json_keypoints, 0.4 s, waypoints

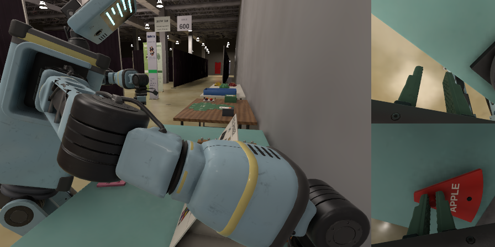R 394 -715 37, 0 0 -100, 100 -6 0, 10. L 364 300 163, -1 -1 -100, -20 -98 1, 32. Base. Camera 135 -846 433, 39 88 -27, 92 -40 0
{"right": {"points": [394.1, -714.4, 156.9, 379.1, -713.7, 36.8, 409.4, -715.6, 36.9]}, "left": {"points": [364.4, 301.6, 283.2, 358.6, 275.0, 163.5, 368.7, 325.6, 162.9]}, "base": [0.0, 0.0, 0.000]}

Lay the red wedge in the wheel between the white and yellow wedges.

{"right": {"points": [393.7, -708.4, 302.0, 383.4, -706.9, 182.0, 402.9, -711.2, 182.0]}, "left": {"points": [364.3, 301.7, 283.2, 358.5, 275.1, 163.5, 368.6, 325.7, 162.9]}, "base": [0.1, 0.1, 0.000]}
